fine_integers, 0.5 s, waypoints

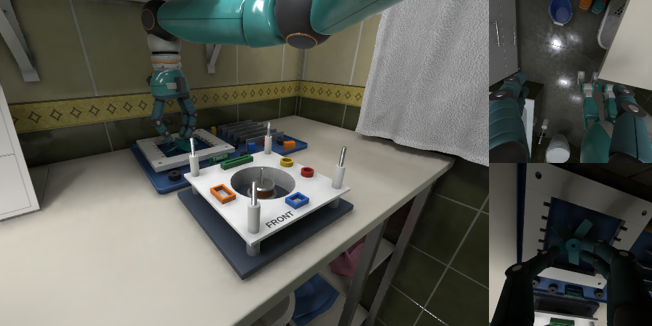R 646 -323 794, 0 -1 -100, 14 -99 1, 30, tips 0 -24 145, 12 23 147, -12 23 147. L 382 269 968, 0 0 -100, 0 -100 0, 126, tips 0 75 145, 12 -74 147, -12 -74 147. Base. Head -46 26. Camera 163 -66 967, 63 -64 -44, -72 -70 0
64556,-32271,79397,31281,2223,17,3028,0,-2430,14538,1152,2315,14668,-1151,2301,14655,38234,26880,96794,31383,14,-1,12610,0,7515,14544,1151,-7407,14654,-1152,-7407,14653,0,0,0,-7975,4512

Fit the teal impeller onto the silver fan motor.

64713,-32508,77987,31288,2224,-146,3032,0,-2460,14546,1152,2351,14689,-1151,2340,14707,38240,26877,96792,31383,13,-2,12610,0,7515,14544,1152,-7408,14653,-1152,-7408,14653,-25,-2,3,-7973,4512
